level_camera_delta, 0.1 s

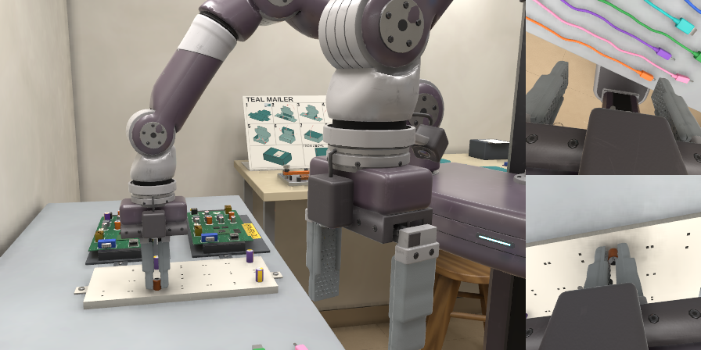R -161 301 716, 1 100 0, -98 0 -20, 11. L 82 187 385, 0 100 0, -48 0 88, 94. Base. Camera 319, 0 19 98, 100 0 0

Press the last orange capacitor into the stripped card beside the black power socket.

R500500500500500500489 L500500500500500500500 B500500500
